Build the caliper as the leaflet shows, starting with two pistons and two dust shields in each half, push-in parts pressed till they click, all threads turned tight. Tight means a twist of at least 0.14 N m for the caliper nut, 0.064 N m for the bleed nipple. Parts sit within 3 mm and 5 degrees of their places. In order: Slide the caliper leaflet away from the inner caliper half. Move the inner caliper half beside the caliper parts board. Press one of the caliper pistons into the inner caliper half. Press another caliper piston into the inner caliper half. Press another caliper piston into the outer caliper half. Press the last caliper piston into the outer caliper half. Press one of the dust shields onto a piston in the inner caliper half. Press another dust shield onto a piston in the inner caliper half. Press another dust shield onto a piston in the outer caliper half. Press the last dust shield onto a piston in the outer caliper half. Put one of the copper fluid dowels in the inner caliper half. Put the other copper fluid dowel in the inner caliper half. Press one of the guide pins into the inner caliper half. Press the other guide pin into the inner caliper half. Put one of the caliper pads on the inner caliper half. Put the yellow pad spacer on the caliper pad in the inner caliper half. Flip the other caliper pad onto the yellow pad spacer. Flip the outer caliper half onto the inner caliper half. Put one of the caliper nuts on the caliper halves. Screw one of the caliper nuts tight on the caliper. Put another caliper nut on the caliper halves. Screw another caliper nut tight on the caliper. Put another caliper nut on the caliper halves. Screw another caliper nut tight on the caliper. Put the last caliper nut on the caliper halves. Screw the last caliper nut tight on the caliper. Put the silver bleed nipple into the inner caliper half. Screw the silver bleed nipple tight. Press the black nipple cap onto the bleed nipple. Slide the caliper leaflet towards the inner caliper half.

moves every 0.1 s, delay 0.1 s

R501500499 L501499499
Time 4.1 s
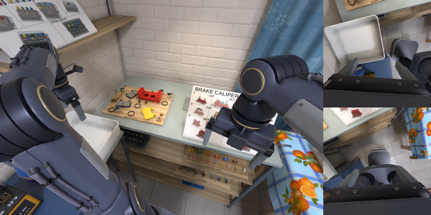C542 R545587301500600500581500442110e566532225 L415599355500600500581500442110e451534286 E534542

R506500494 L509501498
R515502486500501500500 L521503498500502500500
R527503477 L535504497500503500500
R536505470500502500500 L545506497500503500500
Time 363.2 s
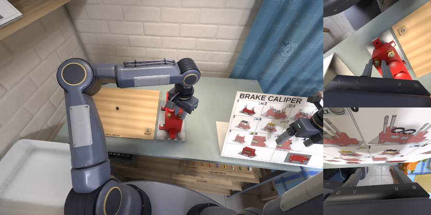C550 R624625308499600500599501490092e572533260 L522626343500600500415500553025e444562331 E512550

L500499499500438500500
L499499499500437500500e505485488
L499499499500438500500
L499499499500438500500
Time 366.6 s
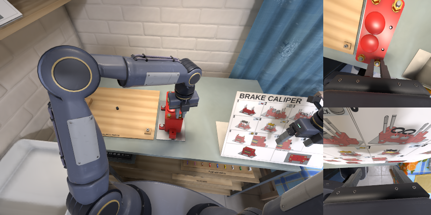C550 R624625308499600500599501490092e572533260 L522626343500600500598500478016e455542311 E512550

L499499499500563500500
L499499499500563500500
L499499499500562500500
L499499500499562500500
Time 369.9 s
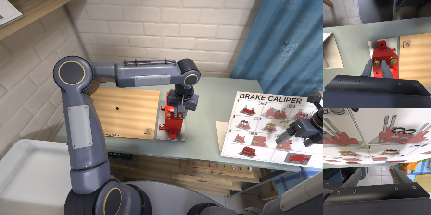C550 R624625308499600500599501490092e572533260 L521624343500600500403500526026e444558328 E512550

L481494497501468498500
L476499498500463498500
L475500498500462497500
L474500498501462497500e479486476
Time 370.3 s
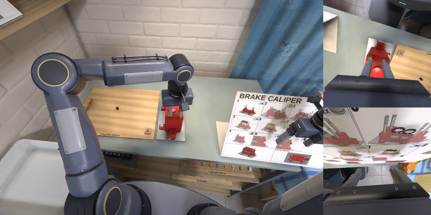C550 R624625308499600500599501490092e572533260 L512622343503600502404504474029e436551319 E512550

L475500497501463497500
L476500498500462497500
L475500498500462497500
L475500497499462497500
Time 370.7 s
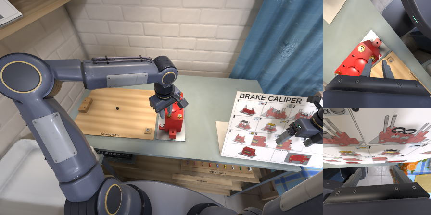C550 R624625308499600500599501490092e572533260 L504622343506600505426507433029e429545309 E512550

L475500497499462496500
L476500498499463496500
L476500498499463496500
L476502498499462496500
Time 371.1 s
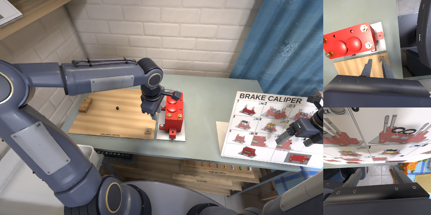C550 R624625308499600500599501490092e572533260 L494622342508599507472509404029e426540296 E512550

L478506497499463495500
L480513497498462495500
L484521498498462495500
L490534499498464495500
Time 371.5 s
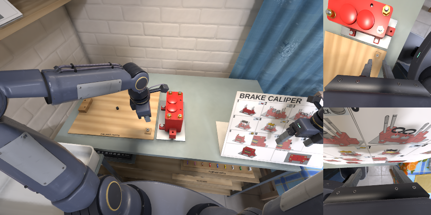C550 R624625308499600500599501490092e572533261 L485627342510599510533506406029e425537288 E512550

L496544500498466495500
L499542499498471496500e500509526
L500532499499478497500
L500517498500488498500
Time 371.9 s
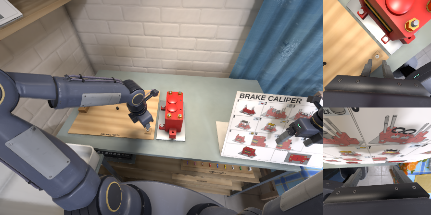C550 R624625308499600500599501490092e572533260 L484642342512599511565501424029e426540296 E512550

hold
hold
hold
hold
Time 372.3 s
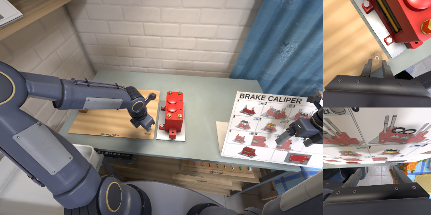C550 R624625308499600500599501490092e572533260 L484645342512599512570500429029e426541297 E512550

hold
L500499501
hold
hold
hold
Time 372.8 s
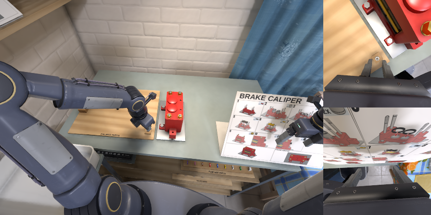C550 R624625308499600500599501490092e572533260 L484645342512599512570500429029e426541298 E512550

L500506499500493500500
L500513499500487500500
L500519499500488500500
L500520499500493500500
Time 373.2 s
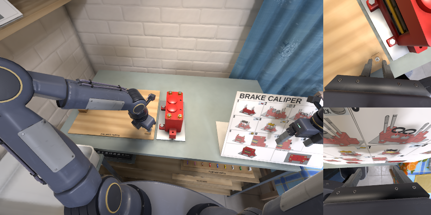C550 R624625308499600500599501490092e572533260 L484650342510599514579500438029e428541301 E512550

L499514498
hold
L500500499
L500499499500500500471
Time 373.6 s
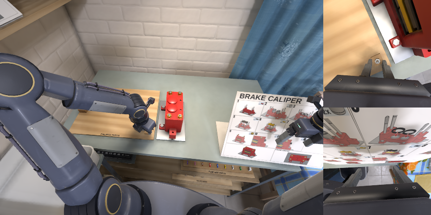C550 R624625308499600500599501490092e572533260 L484654342510599513580500440029e429543304 E512550

hold
hold
hold
hold
hold
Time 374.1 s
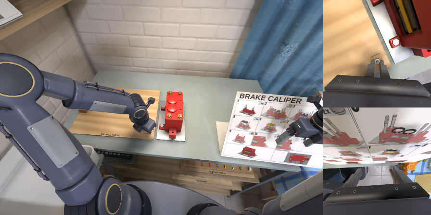C550 R624625308499600500599501490092e572533260 L484653342510599513580500440013e429543304 E512550

hold
hold
L500488500
L500474500500499500500
L500459499500496500500
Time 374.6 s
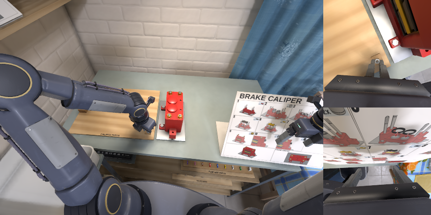C550 R624625308499600500599501490092e572533260 L484647342510599513581500441013e428541300 E512550

L503453498500491500500
L512459497499480500500
L520470496499469500500
L525479495499463500500
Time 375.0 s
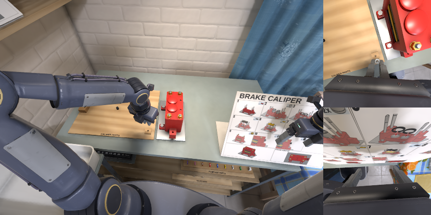C550 R624625308499600500599501490092e572533261 L488632341506599515593500464013e429537292 E512550

L526483494500462500500
L526485493500463500500
L527485493500462500500e519502518
L527485494500462500500
